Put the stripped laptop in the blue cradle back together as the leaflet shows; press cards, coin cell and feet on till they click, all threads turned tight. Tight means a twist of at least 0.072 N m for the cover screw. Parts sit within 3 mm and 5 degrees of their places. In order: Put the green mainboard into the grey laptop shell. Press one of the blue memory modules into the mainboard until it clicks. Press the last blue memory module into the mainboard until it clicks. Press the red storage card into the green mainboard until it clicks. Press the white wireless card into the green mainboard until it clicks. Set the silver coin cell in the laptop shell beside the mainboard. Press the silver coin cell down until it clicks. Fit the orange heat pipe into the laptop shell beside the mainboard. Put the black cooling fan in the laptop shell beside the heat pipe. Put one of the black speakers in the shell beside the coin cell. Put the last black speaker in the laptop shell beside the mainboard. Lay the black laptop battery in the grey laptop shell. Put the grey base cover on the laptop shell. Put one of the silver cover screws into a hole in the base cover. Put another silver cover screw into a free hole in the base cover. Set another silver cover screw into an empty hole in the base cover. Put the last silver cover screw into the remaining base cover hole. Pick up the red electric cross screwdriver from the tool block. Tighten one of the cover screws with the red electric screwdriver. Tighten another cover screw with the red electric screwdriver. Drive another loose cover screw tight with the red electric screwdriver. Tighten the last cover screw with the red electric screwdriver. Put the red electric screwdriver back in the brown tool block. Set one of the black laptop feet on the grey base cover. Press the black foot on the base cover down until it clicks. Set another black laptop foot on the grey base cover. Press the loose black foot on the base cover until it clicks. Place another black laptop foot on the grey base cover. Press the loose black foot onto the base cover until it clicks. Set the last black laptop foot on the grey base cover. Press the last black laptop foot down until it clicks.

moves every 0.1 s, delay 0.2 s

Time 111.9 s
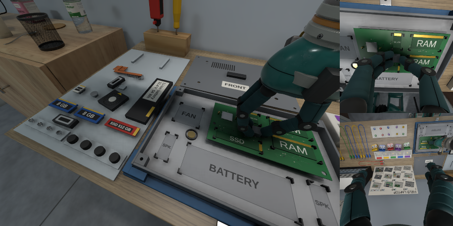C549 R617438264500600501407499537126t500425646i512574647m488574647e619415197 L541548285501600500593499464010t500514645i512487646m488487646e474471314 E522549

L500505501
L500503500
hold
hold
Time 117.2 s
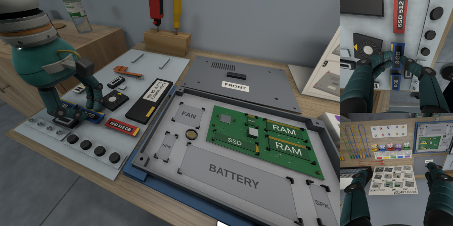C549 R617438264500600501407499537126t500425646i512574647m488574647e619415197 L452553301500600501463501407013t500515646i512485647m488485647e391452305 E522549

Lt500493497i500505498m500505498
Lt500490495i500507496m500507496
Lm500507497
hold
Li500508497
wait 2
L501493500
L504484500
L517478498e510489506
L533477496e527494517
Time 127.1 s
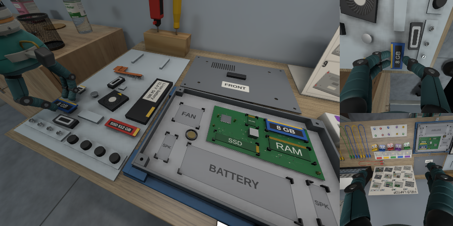C549 R617438264500600501407499537126t500425646i512574647m488574647e619415197 L431553309500600500463500407025t500521646i512480646m488479646e378446291 E522549

Lt500495500i500503500m500503500
Li500504500m500504500
Lt500495500
Lt500495500i500504501m500504501
Lt500495500i500504500m500504500
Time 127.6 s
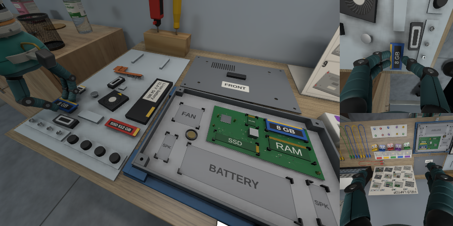C549 R617438264500600501407499537126t500425646i512574647m488574647e619415197 L431553309500600500463500407019t500518646i512482646m488482646e378446291 E522549

Lt500495500i500505500m500505500
Lt500495500i500506500m500506500
Lt500498499i500502499m500502499
Lt500494497i500505498m500504498
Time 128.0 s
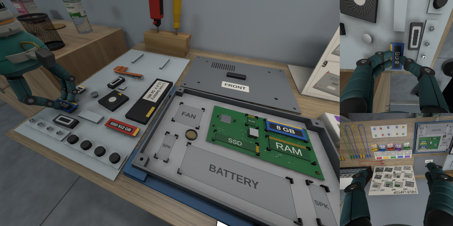C549 R617438264500600501407499537126t500425646i512574647m488574647e619415197 L431553309500600501463500407012t500514646i512485647m488485647e378446291 E522549

Lt500490495i500507496m500507496
Lt500489495i500508497m500508497
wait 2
L500492500
L504483499
L520477495
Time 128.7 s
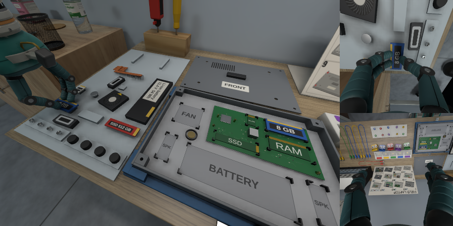C549 R617438264500600501407499537126t500425646i512574647m488574647e619415197 L431552309499600500463500407012t500514646i512484647m488484647e378445291 E522549

L538478490e516498519
L552486487e533505535
L560494486
L564499484
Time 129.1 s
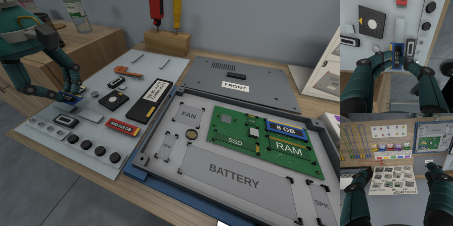C549 R617438264500600501407499537126t500425646i512574647m488574647e620415197 L443544306500600501463501407012t500514646i512484647m488484647e380444293 E522549

L564500483
L564500484e567516535
L564500484500499500500e571514528
L565501484e572513521
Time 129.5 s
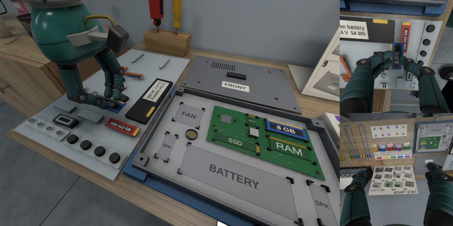C549 R617438264500600501407500537126t500425646i512574647m488574647e619415197 L474543299500600501463500407012t500514646i512484647m488484647e410452316 E522549

L564501483
L564500483
L564500484
L564500484
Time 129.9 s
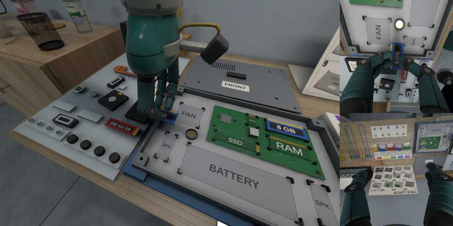C549 R617437264500600501407500537126t500425646i512574647m488574647e619415197 L502543292499600501464500407012t500514646i512484647m488484647e441457322 E522549

L565500483e563507487
L565501484e561505482
L564501484
L560502485
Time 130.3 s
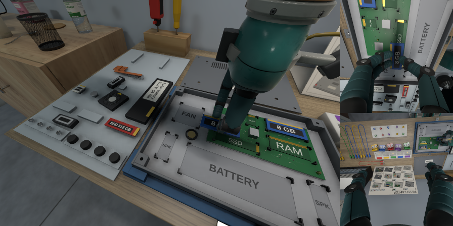C549 R617438264500600501407499537126t500425646i512574647m488574647e619415197 L531543285499600500464500407012t500514646i512484647m488484647e469461317 E522549

L554504486
L537509491
L520511495
L507508499
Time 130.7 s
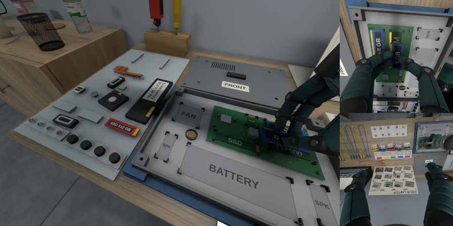C549 R617438264500600501407499537126t500425646i512574647m488574647e619415197 L552545279499600500464499407012t500514646i512484647m488484647e485465308 E522549

hold
hold
L500500500
hold
